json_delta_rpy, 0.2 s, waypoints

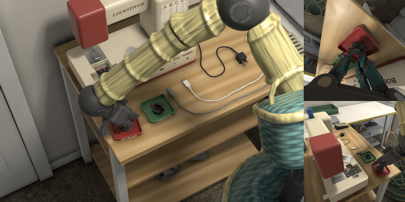R 583 166 47, 17 -46 -87, 93 37 -1, 19. Camera -255 462 1351, 54 -24 -81, -43 -90 -1

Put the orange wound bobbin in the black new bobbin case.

{"arm": {"position": {"x": 1.3, "y": -7.1, "z": 11.6}, "grip": 0.15}}
